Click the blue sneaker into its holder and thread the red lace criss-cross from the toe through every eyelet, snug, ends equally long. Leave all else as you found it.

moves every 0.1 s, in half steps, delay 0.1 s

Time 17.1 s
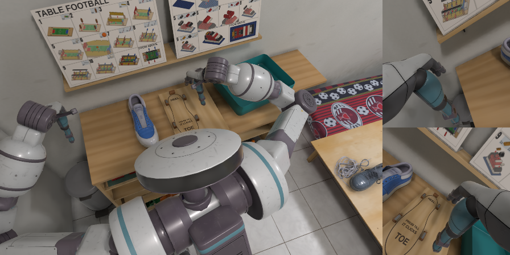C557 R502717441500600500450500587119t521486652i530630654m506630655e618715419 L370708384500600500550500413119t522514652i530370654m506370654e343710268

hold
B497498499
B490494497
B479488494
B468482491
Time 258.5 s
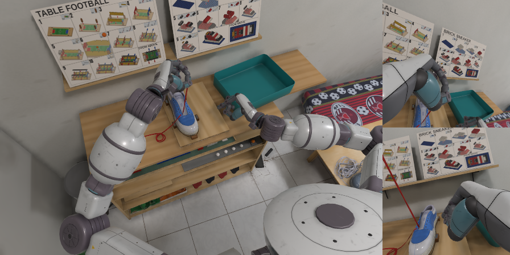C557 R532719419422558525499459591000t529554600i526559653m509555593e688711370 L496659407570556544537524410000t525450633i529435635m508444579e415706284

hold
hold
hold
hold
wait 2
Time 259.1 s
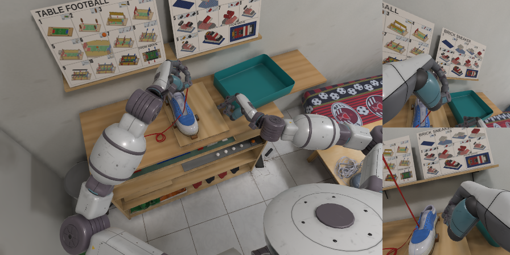C557 R532719419422558524499459591000t529554600i526559653m509555593e688711370 L496659407571556544537524410000t525450633i529435635m508444579e415707284

L502468494
L507438487
L509420482
L509424482
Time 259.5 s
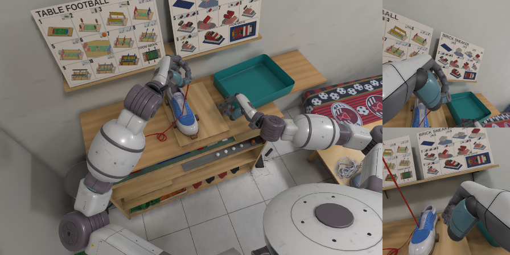C557 R532719419422558524499459591000t529554600i526559653m509555593e688711370 L496651405571556544537524410000t525450633i529435635m508444579e415704286

L506424483e500450519
L508424484e501448520
L506424483e503450520
L507428486e505454521
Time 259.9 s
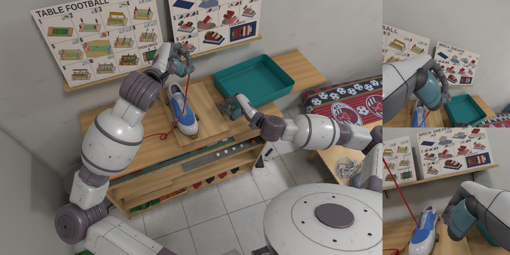C557 R532719419422558525499459591000t529554600i526559653m509555593e688711370 L498635402571556544537523410000t525450633i529435635m508444579e415694290

L503454491
hold
hold
hold
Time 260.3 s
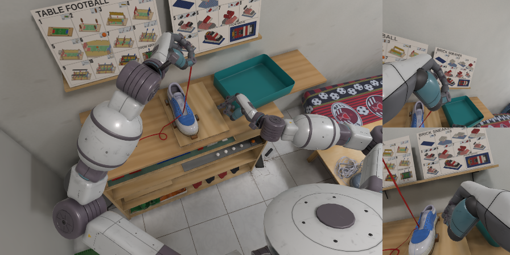C557 R532719419422558525499459591000t529554600i526559653m509555593e688711370 L499627400570556544537523410000t525450633i529435635m508444579e416688293

L500500500
hold
hold
hold
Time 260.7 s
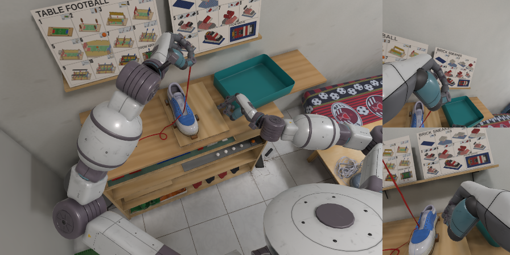C557 R532719419422558524499459591000t529554600i526559653m509555593e688711370 L499627400570556544537524410000t525450633i529435635m508444579e416688293

hold
hold
hold
hold
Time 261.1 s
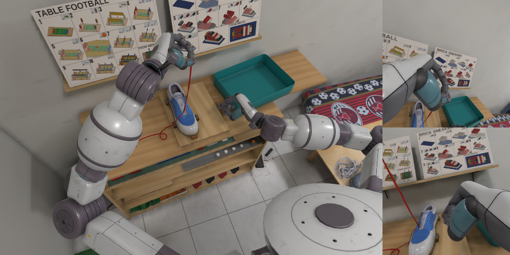C557 R532719419422558524498459591000t529554600i526559653m509555593e688711370 L499628400571556544537524410000t525450633i529435635m508444579e416688293

hold
hold
hold
hold
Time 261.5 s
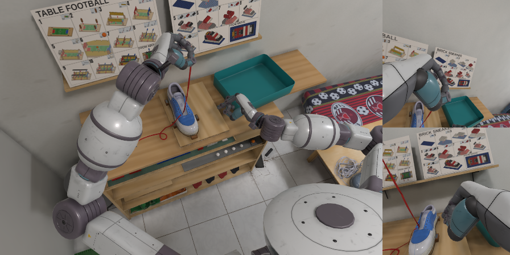C557 R532719419422558524498459591000t529554600i526559653m509555593e688711370 L499628400571556544537524410000t525450633i529435635m508444579e416688293

hold
hold
hold
hold
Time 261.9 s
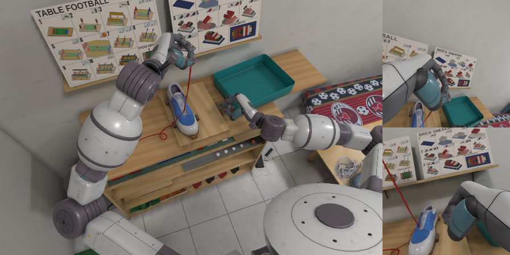C557 R532719419422558524498459591000t529554600i526559653m509555593e688711370 L499628400571556544537524410000t525450633i529435635m508444579e416688293

hold
hold
hold
hold
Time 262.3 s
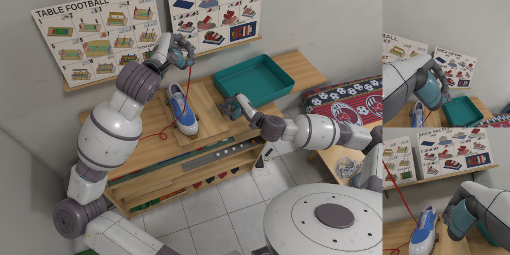C557 R532719419422558524499459591000t529554600i526559653m509555593e688711370 L499628400571556544537524410000t525450633i529435635m508444579e416688293

L502470494
L505442487
L509424482
L511428483
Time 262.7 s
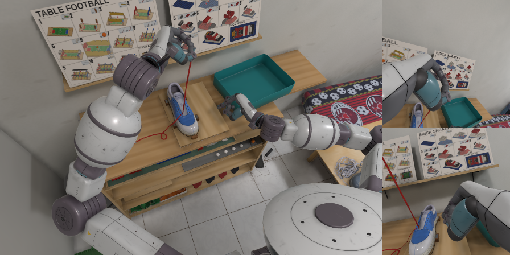C557 R532719419422558524498459591000t529554600i526559653m509555593e688711370 L499620399571556544537523410000t525450633i529435635m508444579e417684295

L508428484
L505428485e510446514
L505428485e510442512
L505432485
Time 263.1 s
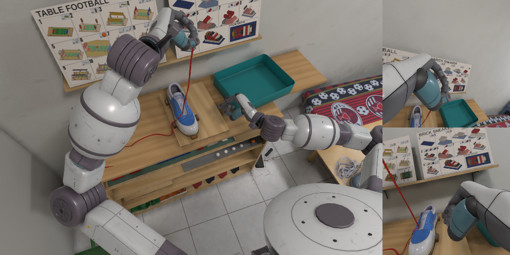C557 R532719419422558525499459591000t529554600i526559653m509555593e688711370 L501605395571556544537523410000t525450633i529435635m508444579e419674299

L503458491
L503484497
hold
hold
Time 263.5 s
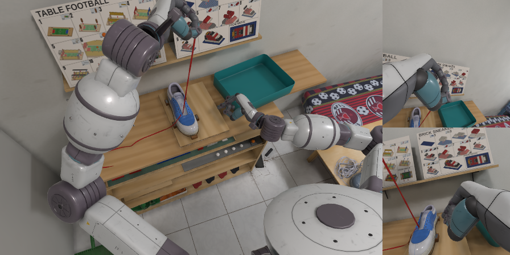C557 R532719419422558525499459591000t529554600i526559653m509555593e688711370 L502597393570556544537524410000t525450633i529435635m508444579e421667300

hold
hold
hold
hold
hold
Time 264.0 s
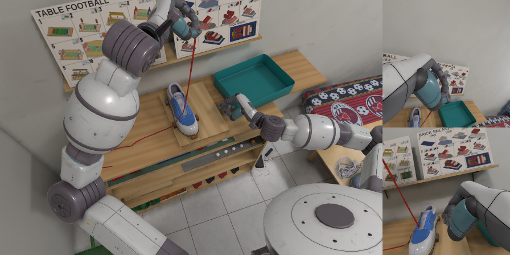C557 R532719419422558524499459591000t529554600i526559653m509555593e688711370 L502597393570556544537524410000t525450633i529435635m508444579e420667300

hold
hold
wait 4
L442510502494500498500
L385520506491498497500
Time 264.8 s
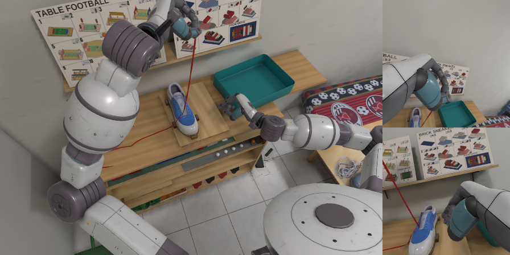C557 R532719419422558524499459591000t529554600i526559653m509555593e688711370 L502597394570556544537524410000t525450633i529435635m508444579e420667300

L351526508489498494500
L351526506491498495500
L357526508489496494500e477516458
L363524508489496496500e481506464
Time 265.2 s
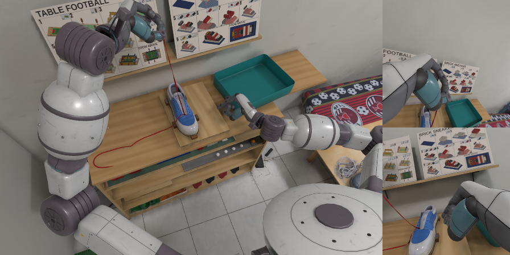C557 R531719419422558524498459591000t529554600i526559653m509555593e688711370 L475602395572556541539516409000t525450633i529435635m508444579e415672292

Re502494501 L361524508489498496500e486502469
L359526507491498497500
L361534503491496497500
L366542501491496497500
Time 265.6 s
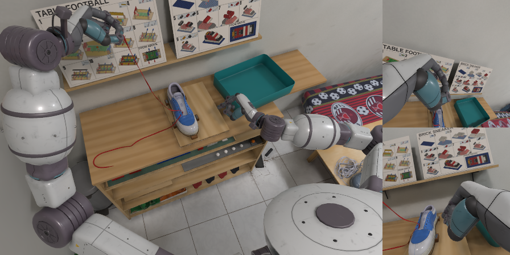C557 R532719419422558525499459591000t529554600i526559653m509555593e688710370 L446607396573557537540508409000t525450633i529435635m508444579e412673286

L374554495493498502500
L381566489496498505500
L386576485497498508500e485520465
L388582481497498508500e485520465
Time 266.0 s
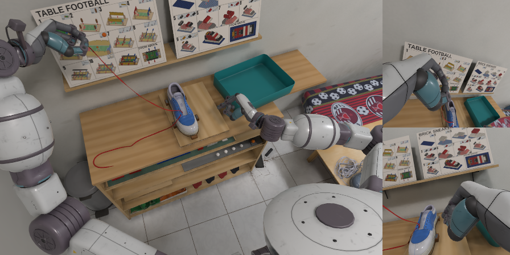C557 R532719419422558524499460591000t529554600i526559653m509555593e688710370 L419618396573559535541503409000t525450633i529435635m508444579e410676281

L390584480498500506500e488522468
L392588480496500505500e491520471
L408590484497498508500
L426598486497496508500
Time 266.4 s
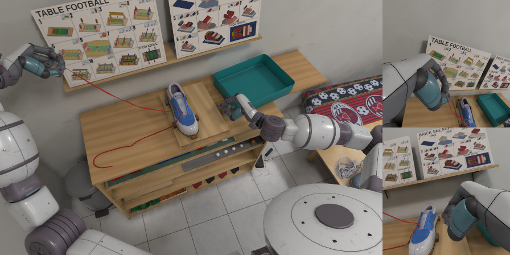C557 R532719419422558524498460591000t529554600i526559653m509555593e688710370 L395636392571562534541503409000t525450633i529435635m508444579e408681274

L455606490497494508500
L477614494498492506500
L493620495498492506500
L499622497498492506500e496560435
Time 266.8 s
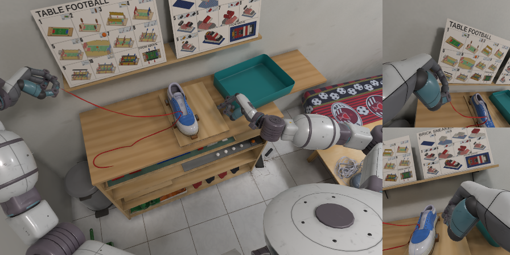C557 R532719419422558524498460591000t529554600i526559653m509555593e688710370 L384658390566566536545504411000t525450633i529435635m508444579e406691266

L501622496500490506500
L503622497500490506500
L503624497498492506500
L503624499498492506500
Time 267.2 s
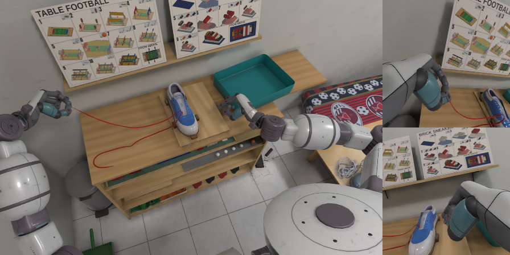C557 R532719419422558524498460591000t529554600i526559653m509555593e688710370 L384684389560569540551506414000t525450633i529435635m508444579e405703253

L501624498498490506500e504536448
L501622498498490506500e505530451
L503620497500492506500
L501618496500490506500
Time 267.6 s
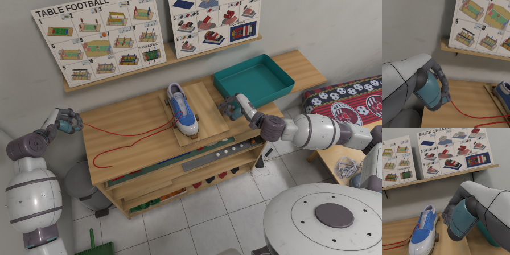C557 R532719419422558524498460591000t529554600i526559653m509555593e688710370 L384710389555572543556507418000t525450633i529435635m508444579e406711242

L496602499497482509500
L494576500495472513500
L491546501495462519500
L489528502494458523500
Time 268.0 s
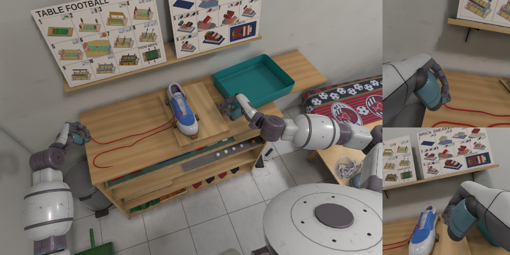C557 R532719419422558524498460591000t529554600i526559653m509555593e688710370 L383732389544576548566509425000t525450633i529435635m508444579e408716235

L486520510491458524500
L485524518490460522500
L486528527488466521500
L485530531487472519500
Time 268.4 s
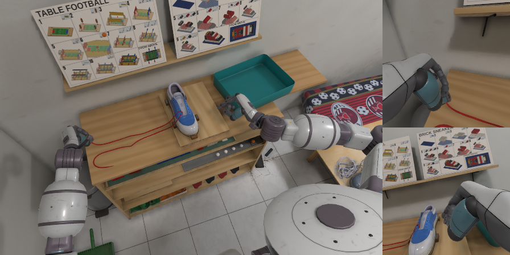C557 R532719419422558525499459591000t529554600i526559653m509555593e688710370 L379738391517583552582517446000t525450633i529435635m508444579e408718235

L486530533485474518500
L487532536483474517500
L486532538483474517500e518522579
L488534538483476517500
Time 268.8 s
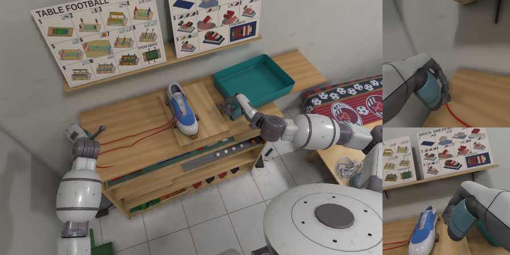C557 R532719419422558525499459591000t529554600i526559653m509555593e688710370 L375745397497589545589523460000t525450633i529435635m508444579e412725248

L489532536483476517500
L493532538483478517500
L495528538481482517500
L497526537478486513500
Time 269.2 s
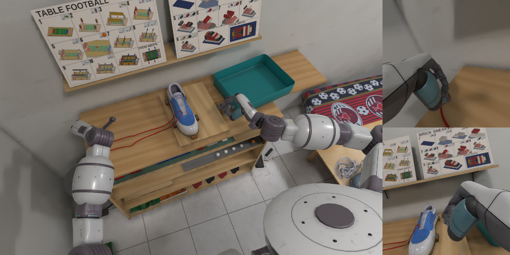C557 R532719419422558525499459591000t529554600i526559653m509555593e688710370 L372752404480592533591530472000t525450633i529435635m508444579e416728264

L499522538479486512500
L502522535479488512500
L504514525485492507500
L501504509
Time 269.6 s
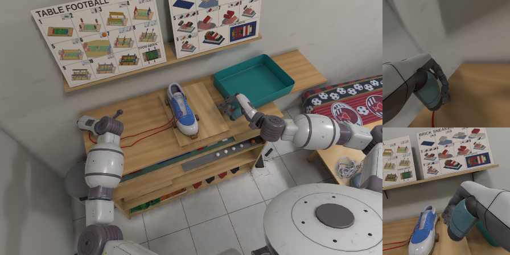C557 R532719419422558525499459591000t529554600i526559653m509555593e688710370 L372758411470594517591533476000t525450633i529435635m508444579e422729280

hold
hold
hold
hold
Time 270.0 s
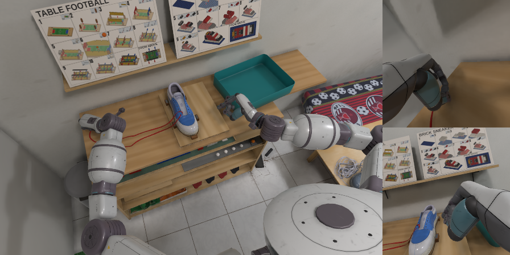C557 R532719419422558525498459591000t529554600i526559653m509555593e688710370 L372758412469594514591534476000t525450633i529435635m508444579e423729283

Rt500502506i498510503
Rt498494530i496529505
Rt495467551i496554503
Rt493437545i497554499
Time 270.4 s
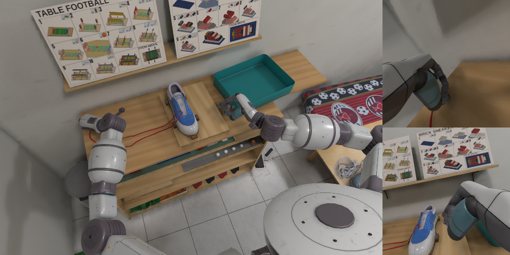C557 R532719419422558524499459591000t529555609i525569656m509555593e688710370 L372758412469594514591534476000t525450633i529435635m508444579e423729283

Rt495442523
Rt498462502i500523495
Rt499485497
hold
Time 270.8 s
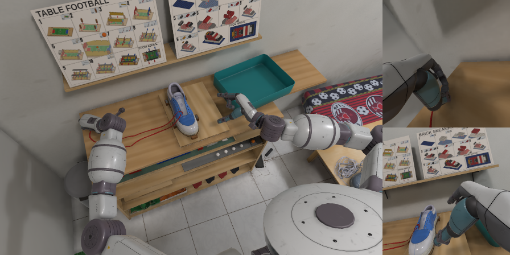C557 R532719419422558524499460591075t522493654i522621655m509555593e688710370 L372758412469594514591534476000t525450633i529435635m508444579e423729283

hold
Rt500502501i500498501
Rt500506501i499494501 Lt500495497i500505497m500500502
Rt500509501i499491501 Lt499502499i499497499m500501508
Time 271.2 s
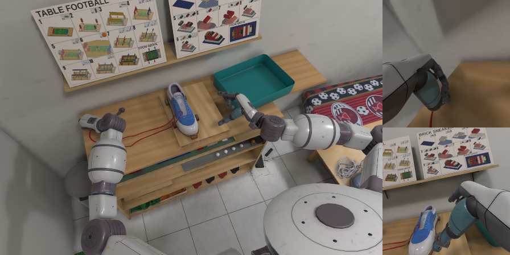C557 R532719419422558524499459591083t521487652i522627654m509555593e688710370 L372758412469594514591534476000t525450633i529435635m508444579e423729283

Rt500511501i500490500 Lt499507500i498491500m500500510
Rt500511501i500490500 Lt499508500i498490500m500499509
Rt500507500i500490500 Lt500507501m500500503
Ri500490500 Lt500503500m500500503
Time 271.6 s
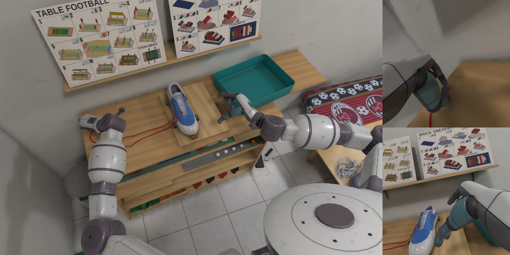C557 R532719419422558524498459591065t521499655i522614655m509555593e688710370 L372758412469594514591534476000t524456633i527427635m508445588e423729283

Rt500501498i500489494
Rt499504499i501489488
Rt500508500i503490484 Li500501500m500500502
Rt500509499i503492486
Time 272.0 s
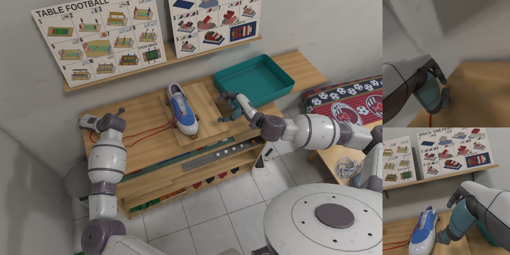C557 R532719419422558524499459591052t522504653i522599649m509555593e688710370 L372758412469594514591534476003t524459633i526424635m508445591e423729283

Rt501510493i502492492 Lm500501502
Rt502512485i501491497
Rt502511481i501490499
Rt501509486i501490500
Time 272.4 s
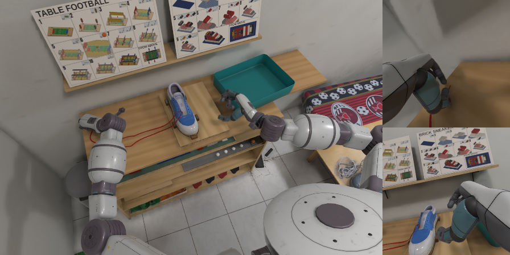C557 R532719419422558524499459591033t523517647i525588635m509555593e688710370 L372758412469594514591534476003t524459633i527425635m509446593e423729283

Rt501509493i501495500
Rt500510498i500496500
Rt500508500
Rt500507500
